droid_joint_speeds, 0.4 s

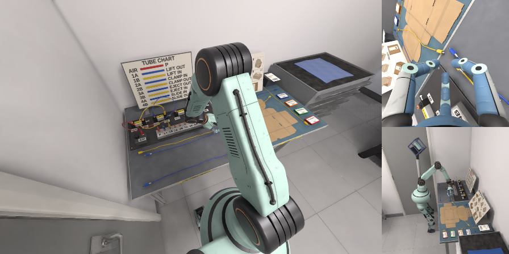R joints -4 40 114 -69 52 -27, 444 -151 72, 1 -74 -67, -1 67 -74, 27, tips 0 -21 146, 18 11 146, -18 11 146. Torso joints 315. Base. Head -20 53. Camera 39 185 709, 56 -21 -80, -34 -94 0

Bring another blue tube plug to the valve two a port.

[0.01, 0.05, -0.01, -0.03, -0.01, 0.04, 0.81, 0.000, 0.000, 0.000, 0.000, 0.000, 0.000, 0.000, 0.000, 0.000, 0.000, 0.000, 0.000, 0.000, 0.00, 0.00]
